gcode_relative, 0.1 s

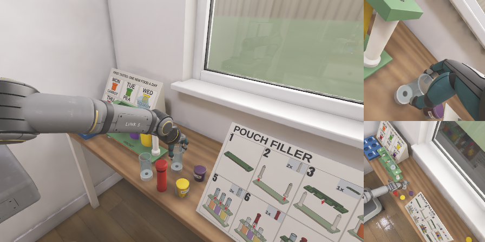R 562 -253 83, 0 1 -100, 100 0 0, 43, tips 13 10 105, 18 67 105, 4 66 106. Base. Camera 146 -572 532, 70 51 -51, 61 -79 4

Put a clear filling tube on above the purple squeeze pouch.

G91 G1 X0.0 Y0.0 Z0.0 A0.0 B0.0 C0.0 S34.5
M100 (index) 0.0 -1.6 0.0
M100 (middle) 0.0 -2.0 0.0
